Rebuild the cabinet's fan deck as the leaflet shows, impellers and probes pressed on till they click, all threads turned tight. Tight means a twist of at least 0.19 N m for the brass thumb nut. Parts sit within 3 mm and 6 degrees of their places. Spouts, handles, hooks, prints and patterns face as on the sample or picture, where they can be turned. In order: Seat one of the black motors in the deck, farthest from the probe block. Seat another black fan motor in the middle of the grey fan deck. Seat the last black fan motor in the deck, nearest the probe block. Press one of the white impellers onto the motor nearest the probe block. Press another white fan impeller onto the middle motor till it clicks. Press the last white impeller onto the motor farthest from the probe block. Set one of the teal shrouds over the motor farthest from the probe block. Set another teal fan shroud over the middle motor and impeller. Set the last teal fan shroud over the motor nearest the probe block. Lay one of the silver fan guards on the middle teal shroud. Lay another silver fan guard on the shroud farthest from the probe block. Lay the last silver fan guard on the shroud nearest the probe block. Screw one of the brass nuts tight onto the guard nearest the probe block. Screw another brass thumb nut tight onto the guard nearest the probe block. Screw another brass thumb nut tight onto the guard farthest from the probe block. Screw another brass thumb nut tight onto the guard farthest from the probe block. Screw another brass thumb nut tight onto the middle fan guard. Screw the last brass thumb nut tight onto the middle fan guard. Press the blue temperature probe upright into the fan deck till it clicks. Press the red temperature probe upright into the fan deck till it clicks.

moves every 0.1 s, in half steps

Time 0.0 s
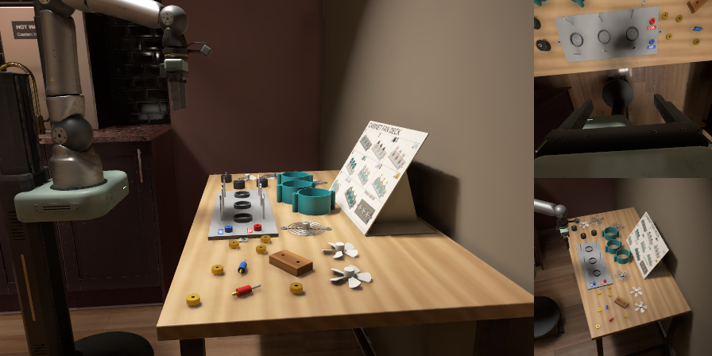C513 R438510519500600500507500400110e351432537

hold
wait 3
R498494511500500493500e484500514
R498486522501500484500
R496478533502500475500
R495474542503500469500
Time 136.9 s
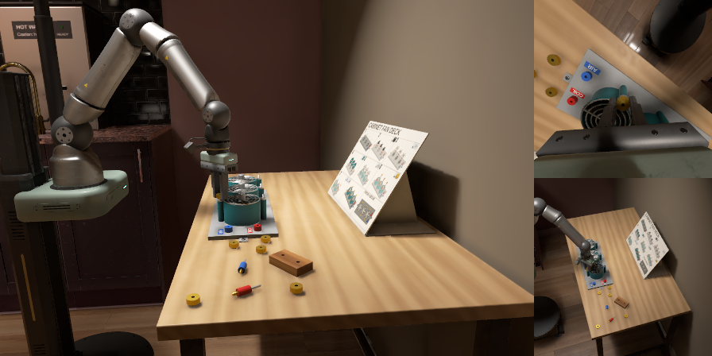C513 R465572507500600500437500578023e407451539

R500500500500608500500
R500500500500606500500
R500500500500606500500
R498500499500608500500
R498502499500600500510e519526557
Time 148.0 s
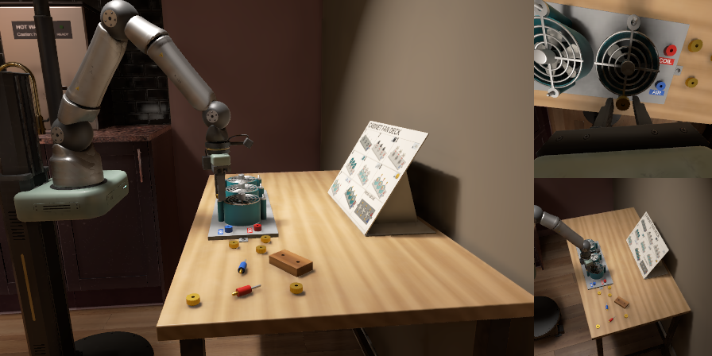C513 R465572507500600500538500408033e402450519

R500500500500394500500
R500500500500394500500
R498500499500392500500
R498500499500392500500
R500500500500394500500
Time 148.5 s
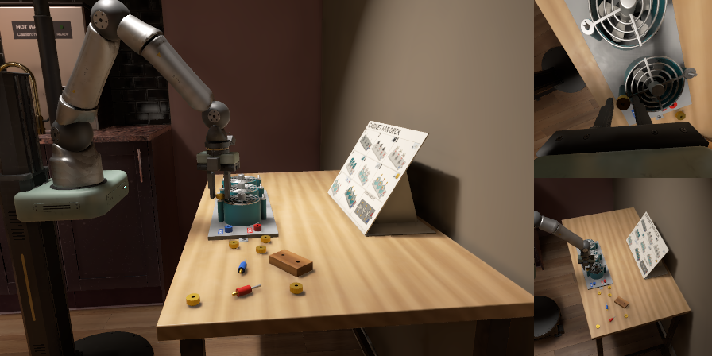C513 R465572506500600500599500485033e400451510

R502500501500394500500
R500500500500392500500
R500500500500392500500
R500500500500394500500
R500500500500394500500
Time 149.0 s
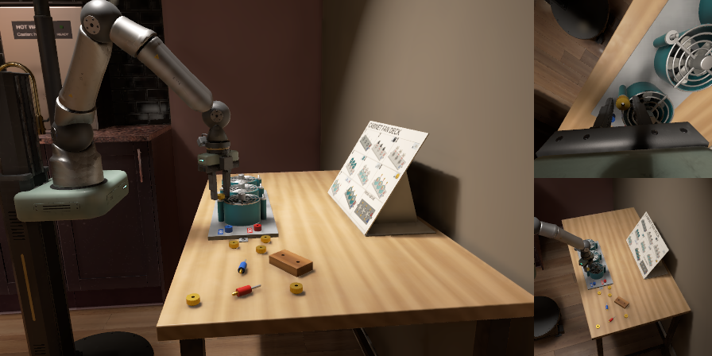C513 R465572507500600500572500570033e397454500

R500502500500392500500
R500502500500392500500
R500500500500400500500e489524453
R500500500500440500500
R500500500500480500500
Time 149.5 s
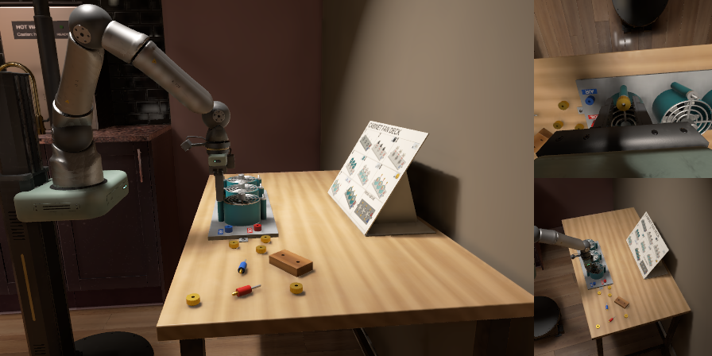C513 R465572506500600500491500600033e395459490

hold
R500500500500502500467
hold
hold
hold
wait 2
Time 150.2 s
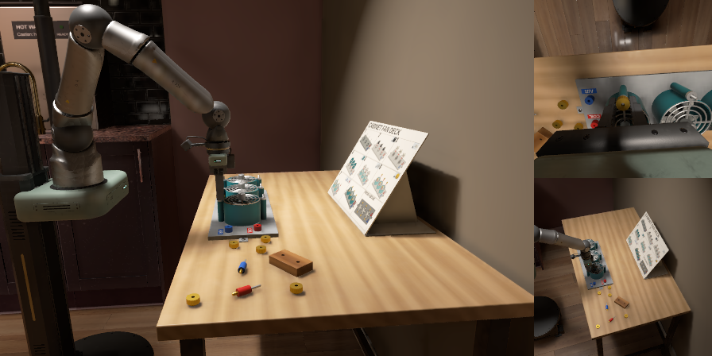C513 R465572507500600500491500600023e395458490

R500500500500532500500
R500500500500566500500
R500500500500576500500
R500500500500576500500
R500500500500576500500
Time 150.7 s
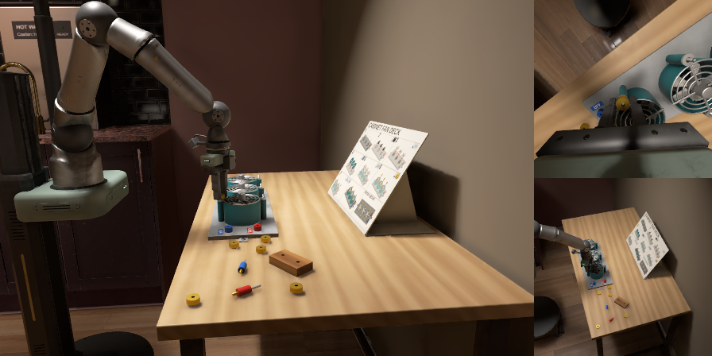C513 R465572507500600500550500587023e396456495

R500500500500576500500
R500500500500576500500
R500500500500576500500
R500500500500576500500
R500500500500574500500
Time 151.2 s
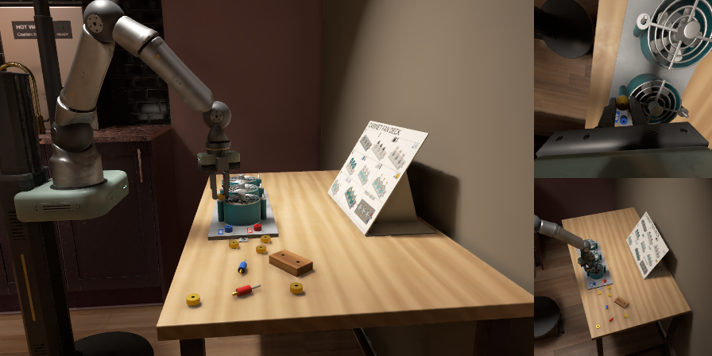C513 R465572507500600500595500531023e398453503

R500500500500574500500
R500500500500576500500
R500500500500576500500
R500500500500576500500
R500500500498576499500
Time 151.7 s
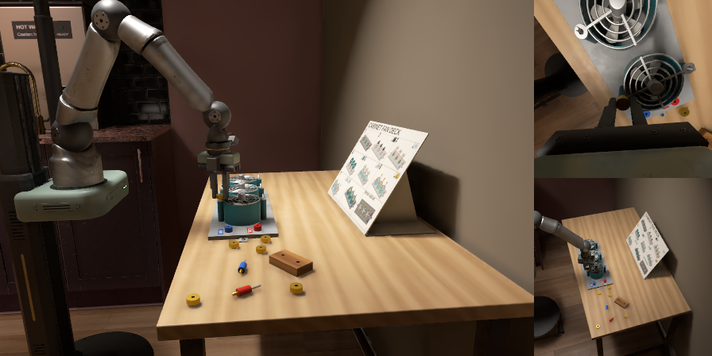C513 R465572507500600500594500467023e400451510

R500500500498574499500
R500500500500574500500
R500500500500576500500
R498500499500576500500
R498500499500576500500
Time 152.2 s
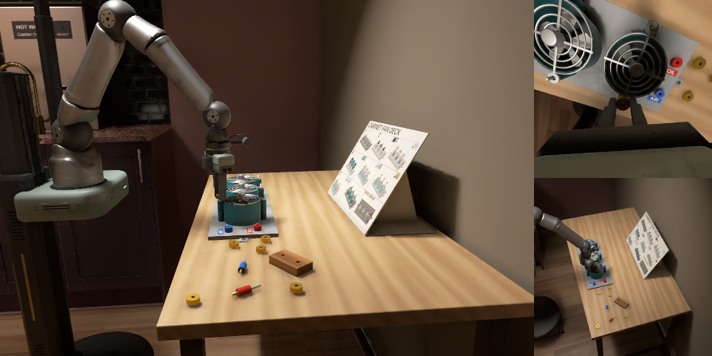C513 R465572507500600500549500413023e401450516

R500500500500576500500
R500500500500576500500
R500500500500576500500
R498500499500576500500
R498500499500576500500
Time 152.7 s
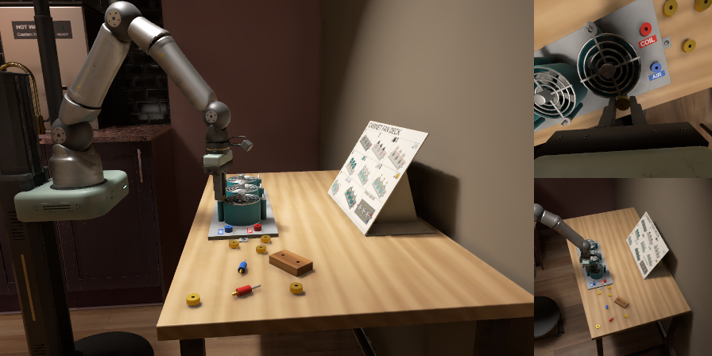C513 R465572507500600500478500403023e403450523

R500500500500574500500
R500500500500574500500
R500500500500576500500e504500517
R500500500500576500500
R498498499500576500500
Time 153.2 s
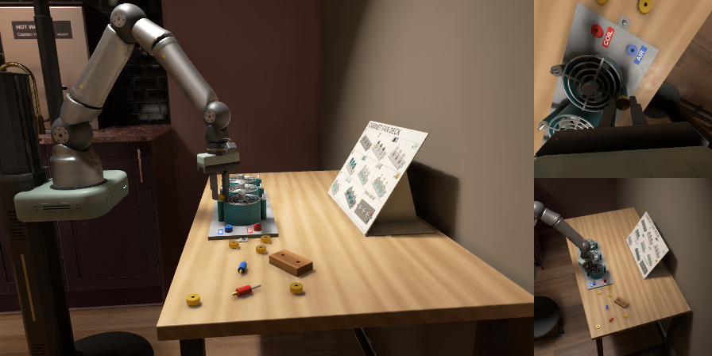C513 R465573507500600500415500448023e405450528

R500498500500576500500
R500498500500576500500
R500498500500574500500
R500498500500574500500
R500498500500576500500
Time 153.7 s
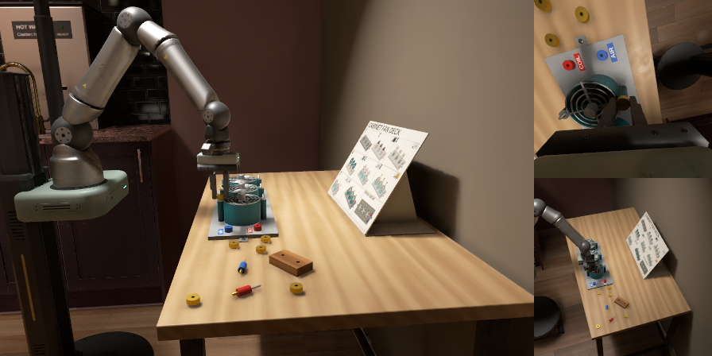C513 R465573507500600500402500518023e406451535

R500498500500576500500
R500498500500576500500
R500498500500576500500
R500498500500574500500
R500498500500574500500
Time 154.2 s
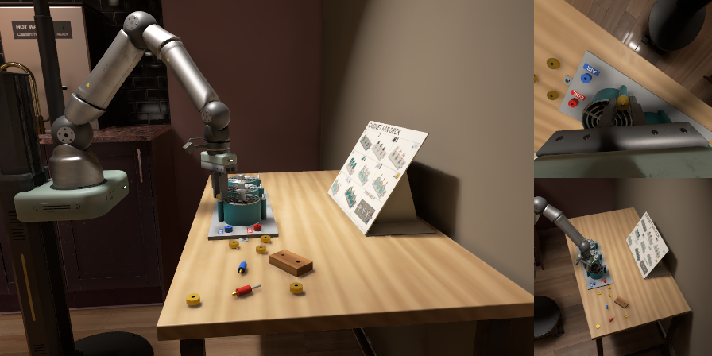C513 R465573507500600500438500579023e408452542

R500498500500576500500
R500498500500576500500
R500498500500576500500
R500498500500576500500
R500498500500576500500
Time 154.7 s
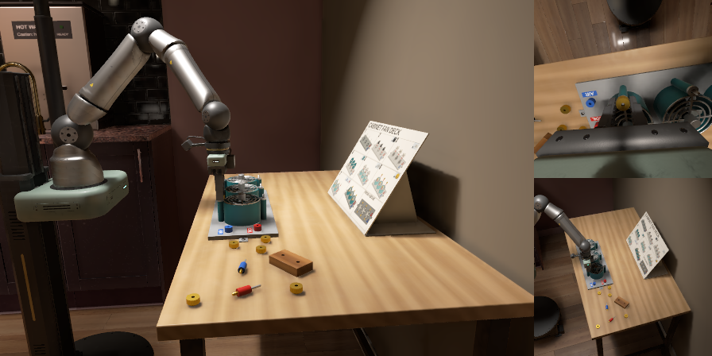C513 R465573507500600500507500600023e411455549

R500498500500576500500
R500498500500574500500
R500498500500570500500
R500498500500544500500
hold
